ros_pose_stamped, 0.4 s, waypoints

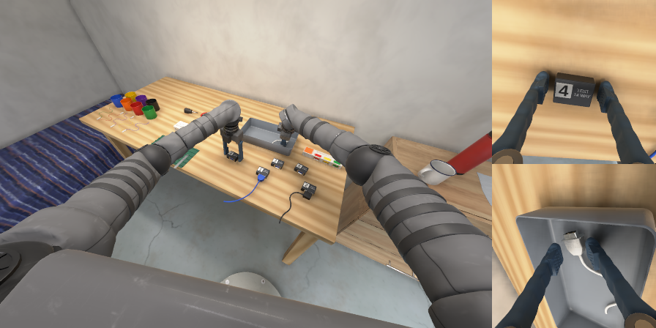R 800 -69 839, 51 -4 -86, -84 18 -51, 36. L 652 182 818, 0 0 -100, -37 -93 0, 74. Camera 96 14 1423, 64 12 -76, 18 -98 0
right_pose: {position: {x: 0.8005, y: -0.0692, z: 0.8387}, orientation: {x: -0.612, y: 0.745, z: -0.184, w: 0.189}}
right_gripper: {position: 0.0357}
left_pose: {position: {x: 0.6524, y: 0.1821, z: 0.8184}, orientation: {x: -0.982, y: 0.188, z: -0.001, w: 0.001}}
left_gripper: {position: 0.0737}

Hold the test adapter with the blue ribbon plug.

right_pose: {position: {x: 0.7686, y: -0.0679, z: 0.9136}, orientation: {x: -0.632, y: 0.751, z: -0.132, w: 0.141}}
right_gripper: {position: 0.0397}
left_pose: {position: {x: 0.6518, y: 0.1821, z: 0.8269}, orientation: {x: -0.982, y: 0.188, z: -0.001, w: 0.000}}
